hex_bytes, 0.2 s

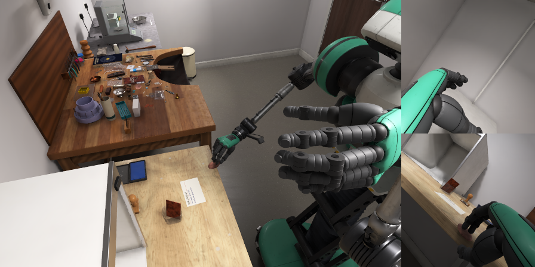R 45 850 774, -49 76 -42, -58 -64 -50, 28, tips 15 25 124, 24 68 125, 6 69 125, -10 40 66, -21 39 59. L 98 194 228, -95 11 30, 32 31 90, 96, tips 15 12 123, 21 -106 124, 4 -106 125, -13 -107 122, -28 -104 102. Camera 854, -3 66 75, 100 5 0

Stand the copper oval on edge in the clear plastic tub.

80F8077FF7FD724907B4E800800800800800800800800800800800800800800800800800800800800800000800800800800800800800800800800800800800800800
